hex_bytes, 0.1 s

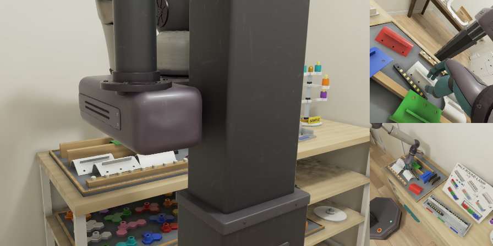R -124 283 1066, 1 100 0, 64 -1 -77, 20, tips 15 29 125, 23 64 126, 6 64 125, -10 40 66, -21 39 59. Base. Camera 369, 0 22 98, 100 -1 0

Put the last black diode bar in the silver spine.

9067F283A81F8058CFC9D800800800800800800800800800800800800800800800800800800
